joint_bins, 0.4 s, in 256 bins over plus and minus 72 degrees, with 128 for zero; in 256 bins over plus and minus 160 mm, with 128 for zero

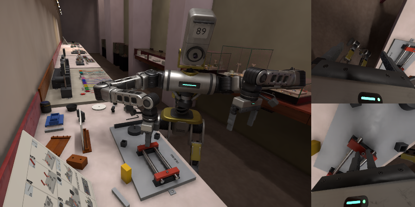R joints 78 51 -79 119 -96 95 163, 379 -183 890, 0 0 -100, -99 10 0, 18. L joints 120 51 -101 113 -68 94 -89, 381 199 1031, 0 0 -100, 50 -87 0, 110. Torso joints 357. Base. Camera 1021 -115 1354, -92 -7 -38, -10 99 7

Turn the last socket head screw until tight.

130 129 125 128 129 126 54 43 128 128 128 128 128 128 128 255 128 128 128 128
